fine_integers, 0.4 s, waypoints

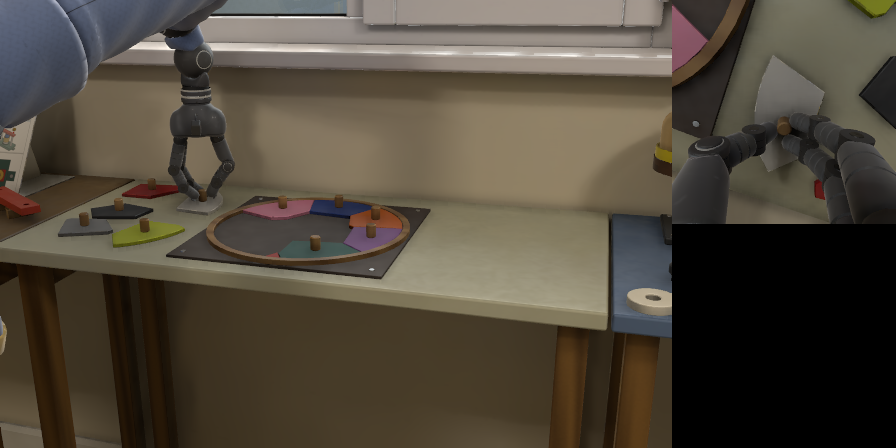R 782 213 28, 0 1 -100, -70 72 1, 9, tips 0 -19 176, 15 16 178, -15 9 178. Base. Camera -231 -1037 455, 72 63 -31, 65 -76 -2
78153,21309,2759,-11771,29060,125,888,0,-1909,17645,1517,1596,17778,-1517,862,17814,0,0,0

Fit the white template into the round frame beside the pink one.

78154,21326,3924,-11770,29059,121,0,0,-1467,17550,1517,1195,17678,-1517,906,17710,2,0,-2
